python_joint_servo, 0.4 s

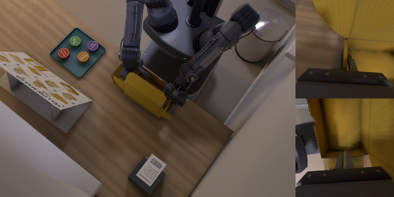R joints -27 34 -5 76 -13 76 -59, 501 -60 67, 1 6 -100, 100 -7 1, 8. L joints -37 21 -27 112 -51 17 48, 541 148 27, 65 -4 -76, -7 -100 -1, 19. Torso joints 289. Base. Camera 1006 247 1513, -30 -13 -95, -53 85 5
right.servo_j([-0.477, 0.594, -0.085, 1.330, -0.225, 1.330, -1.036])
right.gripper.move(0.008)
left.servo_j([-0.650, 0.374, -0.472, 1.953, -0.883, 0.303, 0.837])
left.gripper.move(0.019)
torso.move(0.289)
base.move(0.000, 0.000, 0.000)

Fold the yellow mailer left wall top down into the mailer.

right.servo_j([-0.479, 0.582, -0.081, 1.301, -0.216, 1.368, -1.033])
right.gripper.move(0.046)
left.servo_j([-0.790, 0.448, -0.641, 1.982, -1.044, 0.239, 1.013])
left.gripper.move(0.017)
torso.move(0.287)
base.move(0.000, 0.000, -0.001)
